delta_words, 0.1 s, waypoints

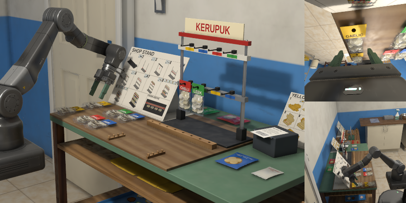R -260 547 2169, -41 85 -34, 62 -1 -78, 76. Base. Camera 617, 0 26 97, 100 -1 0

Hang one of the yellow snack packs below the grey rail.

R right 1 down 28 near 1 tipaway 0 B500501500
